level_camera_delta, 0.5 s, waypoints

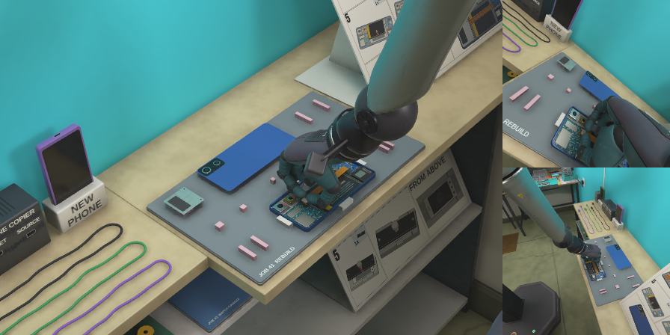R 28 821 892, -2 100 0, -73 -1 68, 0, tips 18 36 106, 19 55 108, 7 44 68, -10 41 61, -21 40 55. Camera 834, -4 64 76, 100 6 0

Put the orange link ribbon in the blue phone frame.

R500503499500500500500t500501499i500498499r500500501l500500500
